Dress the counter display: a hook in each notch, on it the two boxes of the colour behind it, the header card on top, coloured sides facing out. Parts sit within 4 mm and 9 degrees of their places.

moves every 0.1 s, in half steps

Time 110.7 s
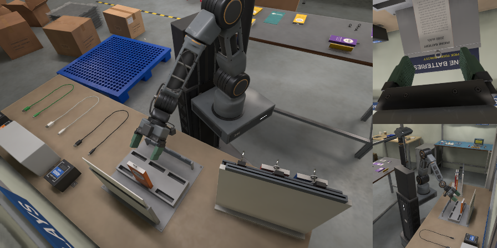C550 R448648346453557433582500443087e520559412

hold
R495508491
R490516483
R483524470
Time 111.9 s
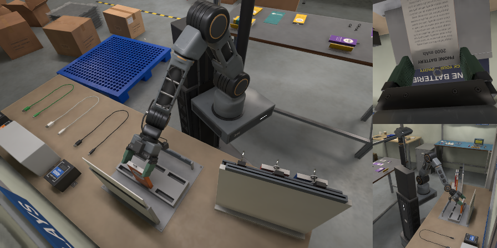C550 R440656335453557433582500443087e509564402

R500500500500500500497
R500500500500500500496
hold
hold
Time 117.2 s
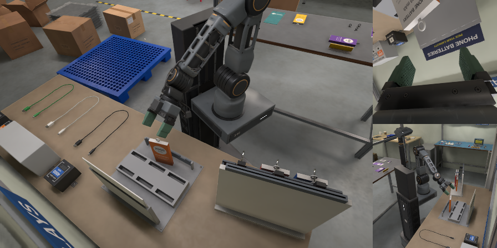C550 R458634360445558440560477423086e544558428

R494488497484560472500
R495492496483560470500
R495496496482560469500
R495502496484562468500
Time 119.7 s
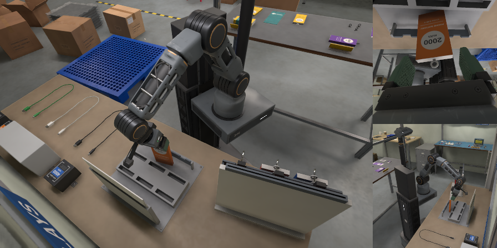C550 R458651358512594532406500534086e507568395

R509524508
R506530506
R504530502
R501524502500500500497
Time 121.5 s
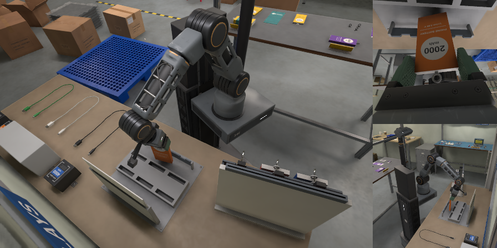C550 R459651359511594532405500533077e508567395

R502440496500494500500
R508440493500482500500
R517444486501462502500
R526454481501446502500
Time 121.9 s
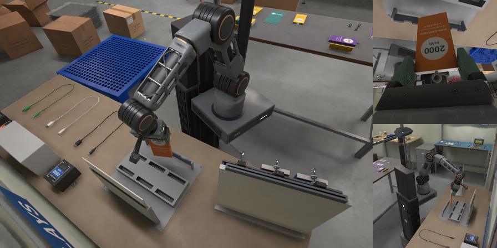C550 R461639357504594534401500514077e513564398

R536458479502434499500
R543460482502428499500
R551464485500424500500
R558472488500424500500
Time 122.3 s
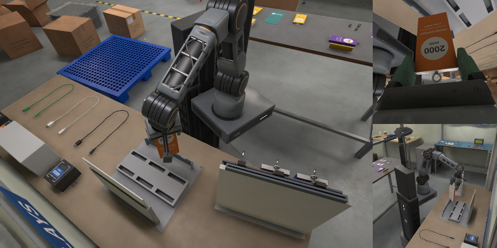C550 R471631353486594532408500461077e522560403

R562478492502426499500
R566482495501426497500
R569486495499426498500
R571490496499426498500
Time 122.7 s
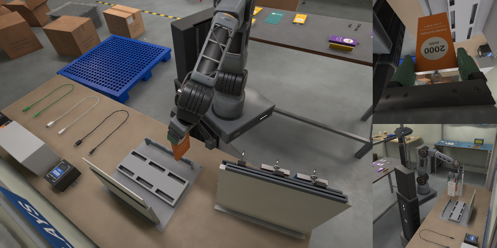C550 R486628352472594520443500418077e532557415

R570494497500426500500
R571496499500424500500
R573498500502424499500
R572502498502426499500
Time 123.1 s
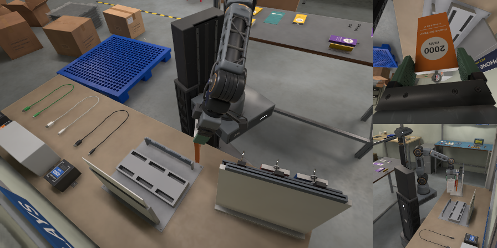C550 R501628352465594502495500400077e537557428

R574504497499426498500
R574506497499426498500
R576506496501424497500
R576508491502424499500
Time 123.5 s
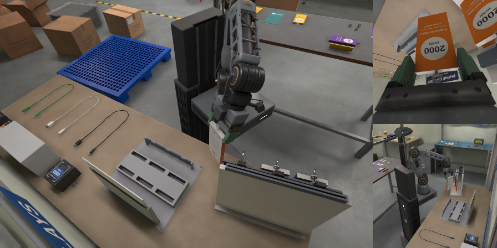C550 R517629351470594483549500413077e537559439

R575510490500426500500
R574510488499426498500
R568510486501432497500
R559510487502440499500
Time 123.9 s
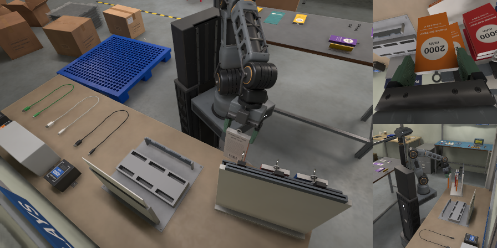C550 R532631348482594471586500449077e534560443

R545508490500458500500
R528504493499474498500
R511500496499488498500
hold
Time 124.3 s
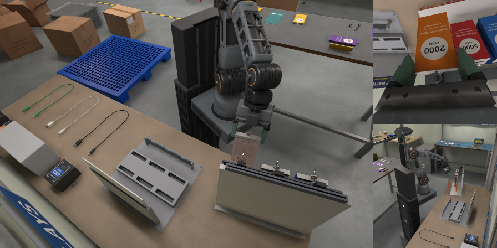C550 R537632347488594467594500465077e533560443

R500498500
hold
R499500498
R496508489
R490518478
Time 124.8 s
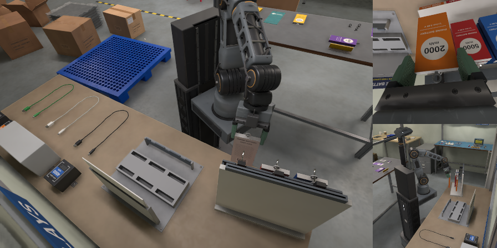C550 R536633345488594468594500465077e533559442

R486526467
R483530462
R485524465
R490514474
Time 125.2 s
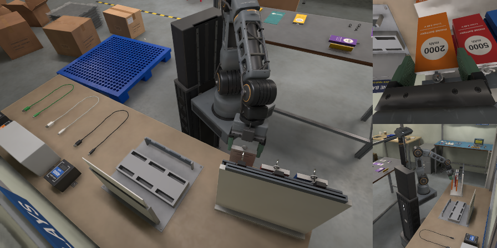C550 R533639338488594468593500465077e535557432

R494508481500500500500
R493508483
R494508481
R493506479
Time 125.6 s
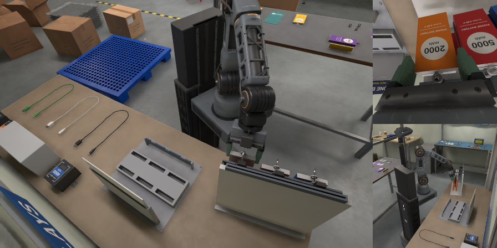C550 R532641334488594468594500465077e535557426

R494506481
R494506485
R497502490
hold
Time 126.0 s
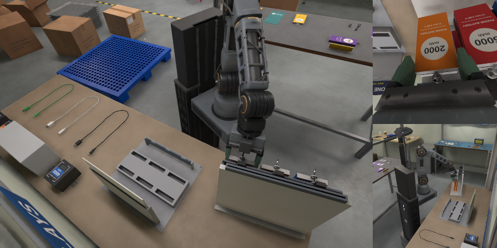C550 R531642331488594468593500465077e536557422

hold
hold
R500500500500500500509
hold
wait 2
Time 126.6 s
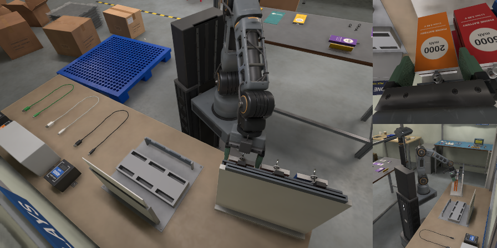C550 R531642331488594468593500465086e536557422

hold
hold
R502500508
R506498519
R514496536
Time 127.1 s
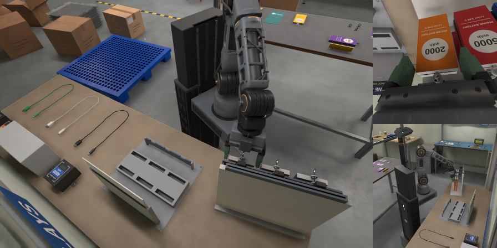C550 R531642333488594468594500465086e535557424

R517492550
R514488557501498502500
R503486554504498502500
R481486543509496504500
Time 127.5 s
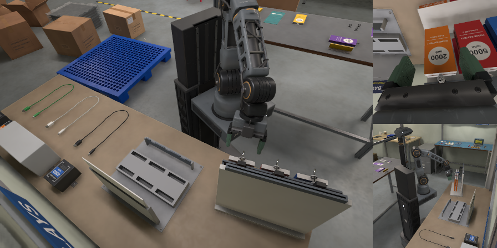C550 R534640342487594468594501465086e534558436

R451486530515494505500
R423486519520494507500
R405486511524492505500
R395486502529488502500
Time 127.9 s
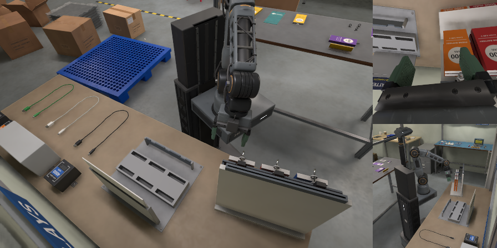C550 R519636349485597480595509471086e537558437

R394484492529484498500
R394482480525480495500
R397482473521478493500
R399484468517474490500
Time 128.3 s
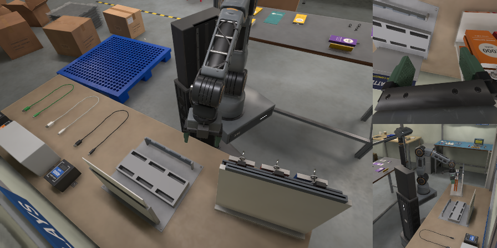C550 R498632346491600497599509486086e535557421

R399486463514468488500
R401484460510464485500
R402484457505462485500
R403486454501458486500
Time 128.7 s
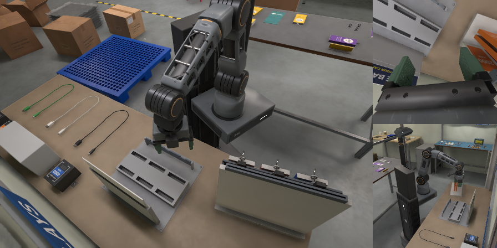C550 R477629338502600503599498512086e523560404

R404486453497456486500
R403488452493454488500
R404492453490452490500
R403498454486450492500
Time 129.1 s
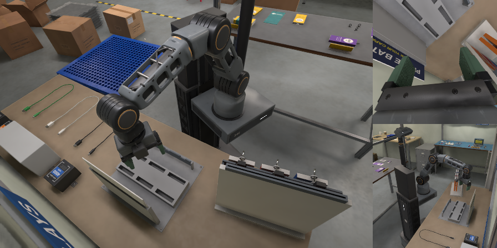C550 R456626328511599501589490545086e507569390

R402502453484448493500
R408506456482450497500
R418510462482454501500
R435510470483462503500
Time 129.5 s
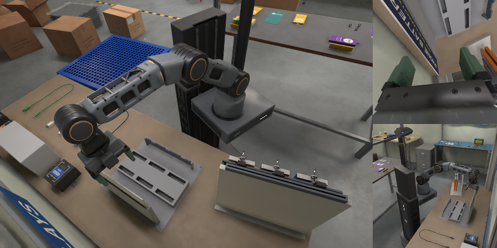C550 R437627320515599494566495575086e491586380

R457510481489474504500
R478506490493486504500
hold
hold
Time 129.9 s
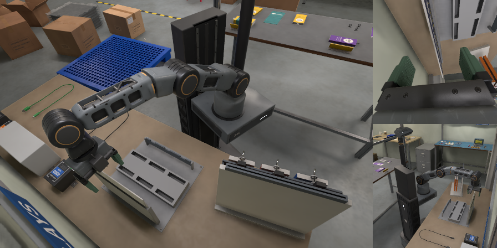C550 R431628317514599490556500583086e486594377

hold
R502510499500500500495
R503522501499498498500
R505536501
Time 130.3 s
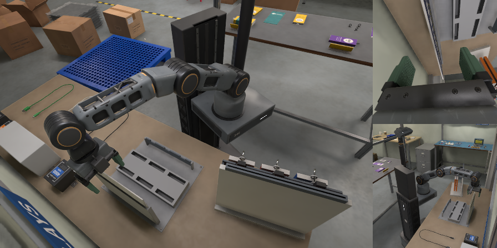C550 R431631317514598490556500583086e487593377

R504542502500498500500
R503538501
R500528500500500500495
R500516500
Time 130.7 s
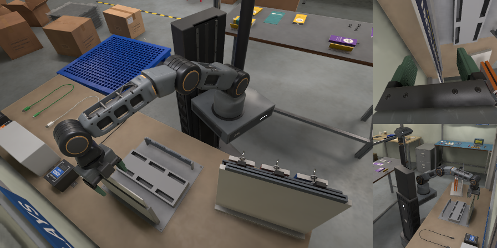C550 R431638317515598490555500584076e487592378

R501506502500500500495
hold
R500498500500500500495
hold
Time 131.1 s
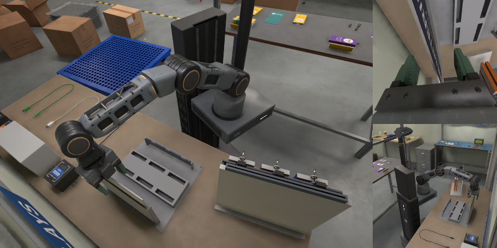C550 R431639317515598490555500584066e487591378

R500500500500500500495
hold
R500500500500500500495
hold
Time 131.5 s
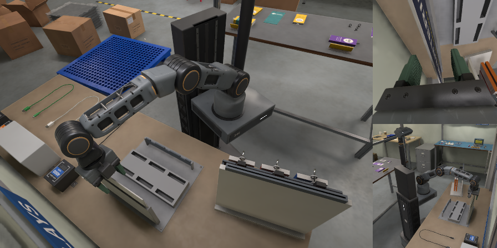C550 R431639317515598490555500584056e487591378

R500500500500500500495
hold
R500500500500500500495
hold
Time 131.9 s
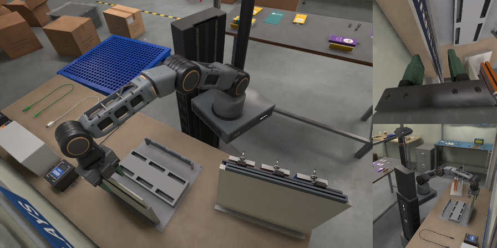C550 R431639317515598490555500584046e487591378

R500500500500500500495
hold
R500500500500500500495
hold
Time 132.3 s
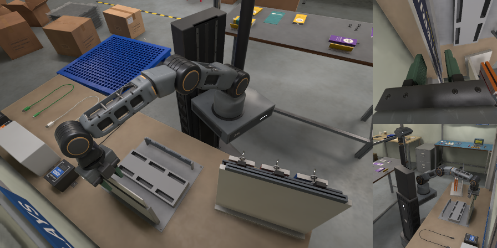C550 R431639317515598490555500584036e487592378

R500500500500500500495
hold
R500500500500500500495
hold
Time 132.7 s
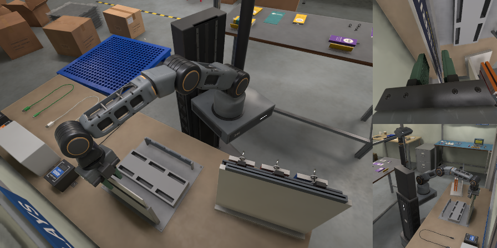C550 R431639317515598490555500584027e487592378

R502500499500500500495
hold
R500498500500500500495
hold
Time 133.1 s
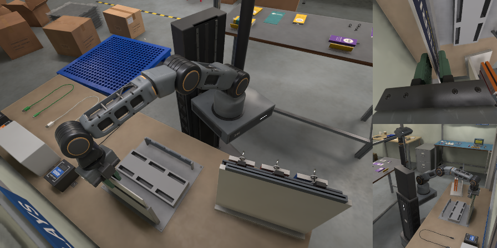C550 R431639317515598490555500584016e487592378

R500500500500500500495
hold
R500500500500500500497
hold
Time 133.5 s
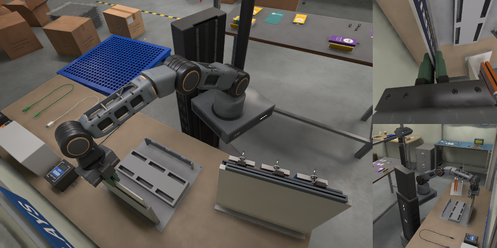C550 R431639317515598490555500584007e487592378

R500500500500500500497
hold
R500498500
R500488500
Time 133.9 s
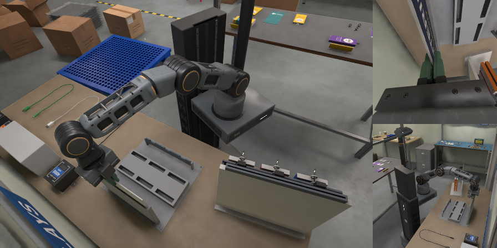C550 R431639317515598490555500584002e487592378

R500472500
R502454499
R508442498
R529444495503500498500
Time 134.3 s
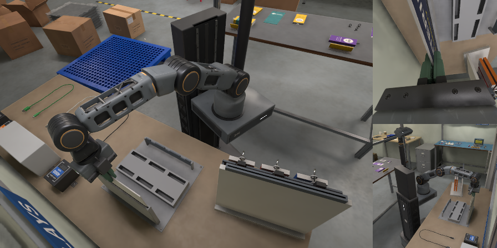C550 R432631317515598490555500583002e487592378

R553448493
R576452489506500499500
R593450486
R599456485504500500500
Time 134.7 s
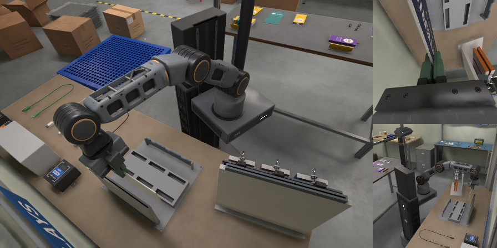C550 R447620315516599494555497583002e496583379

R601458484504498500500
R603462483504496502500
R604464480504496502500
R604466480501494502500
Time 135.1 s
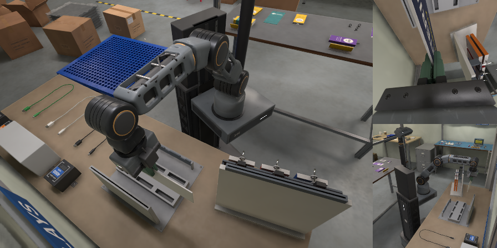C550 R469612311514599497554495584002e509574382

R602466481499494503500
R605466482498494504500
R605466482498492504500
R602468481498492504500
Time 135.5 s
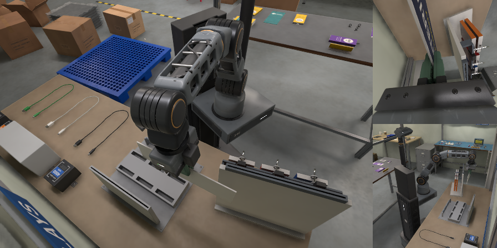C550 R488605307512599496550497586002e519568385

R602468481495492503500
R607468482493492504500
R606468483493492504500
R607472485494490501500
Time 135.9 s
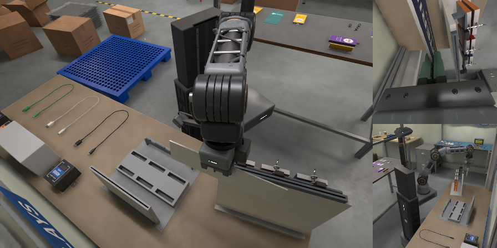C550 R514598303508599493544503590002e528566387

R605476486494490501500
R609478489494490501500
R608480491493492500500
R588490496495492499500
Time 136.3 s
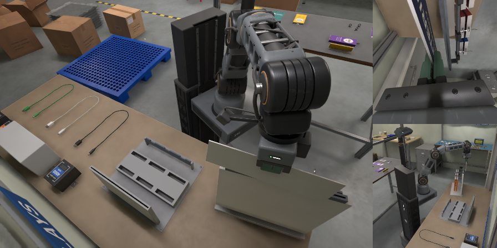C550 R534594300508599490538507592002e535565387

R564500500497494499500
R537512500
R518518499
R504512500
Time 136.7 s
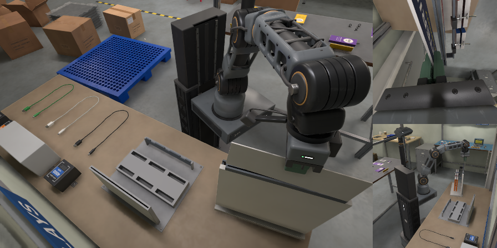C550 R546594300508599488536508593002e538565388

R501504502499498498500
hold
R500500500
R500500500
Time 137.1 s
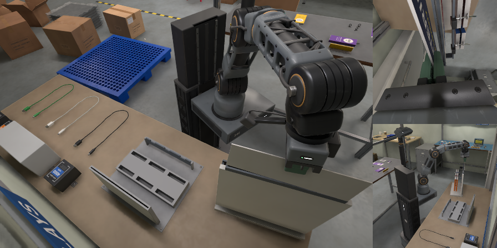C550 R546596300509599488535509593002e538564389

R504504507
R506510515498500501500
R506512515
R506512510
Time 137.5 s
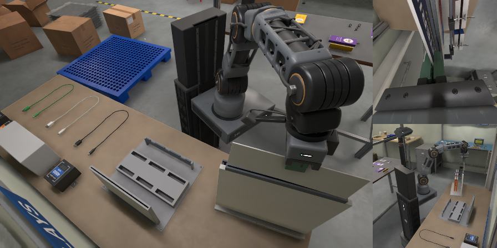C550 R547597302509599487535509593002e538563392

R503510505
R502508503503500501500
R501506502
R500506500503500498500
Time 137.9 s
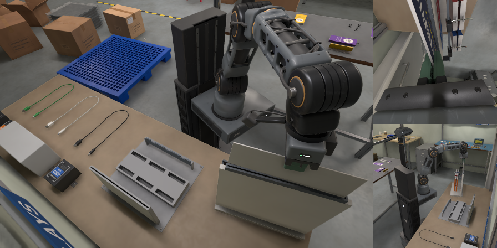C550 R548599303508599488535508593002e538563392

R501506497505500497500
R501506495508500498500
R502506492510500497500
R500504493508500498500
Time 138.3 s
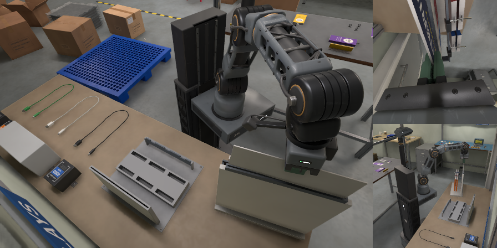C550 R548601302511599493535503594002e538564389

hold
R500500500502500499500
R500500500
hold
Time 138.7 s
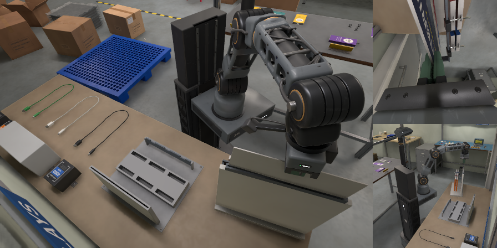C550 R548601302511599495535500594002e538565387

hold
R500504500499500498500
R498508501498500497500
R497512502497500495500
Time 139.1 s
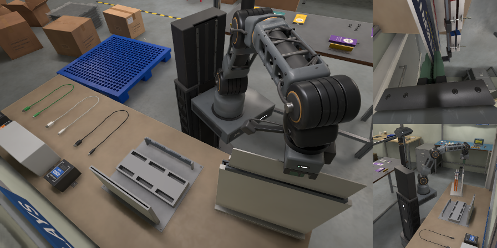C550 R548602302513599495535501594002e538565388

R497512502497500495500
R496510500
R497508499501500497500
hold
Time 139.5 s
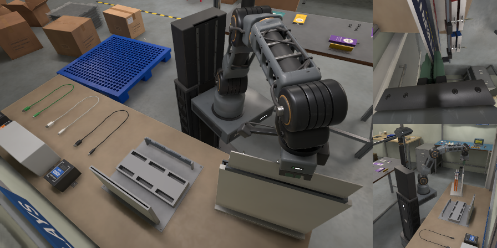C550 R547604302516599494535501594002e537564389

R498502501499500498500
hold
R500500500
R502500499500500500522
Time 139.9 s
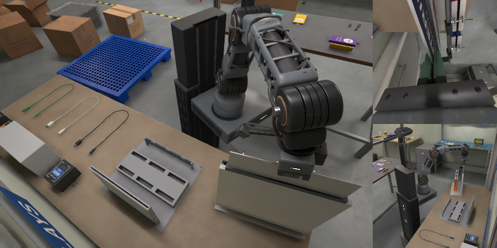C550 R547604302516598493535501594002e537564389

hold
R500500500
hold
hold
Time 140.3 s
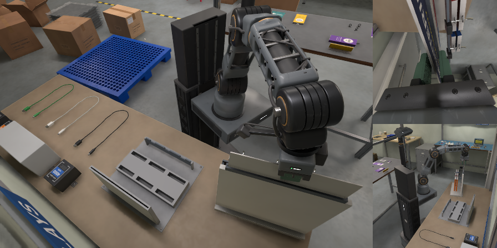C550 R547604302516598493535501594023e537564389

hold
R500498500
R500484500
R501468502
